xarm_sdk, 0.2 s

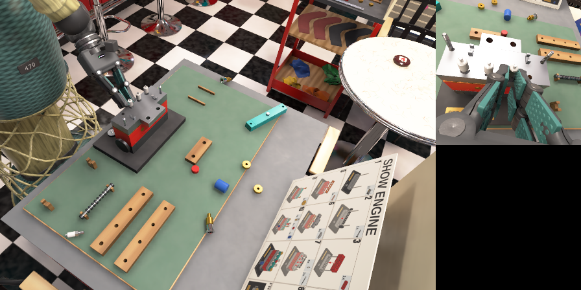R 490 75 148, 72 -9 -69, -12 -99 1, 11. Base. Camera 970 -283 724, -27 54 -80, 82 56 10
arm.set_servo_cartesian([490.1, 75.0, 147.8, 179.3, -46.2, -6.3])
arm.set_gripper_position(81)
base.move(0.0, 0.0, 0.0)

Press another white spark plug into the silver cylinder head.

arm.set_servo_cartesian([490.3, 74.9, 147.6, 179.2, -45.0, -6.2])
arm.set_gripper_position(0)
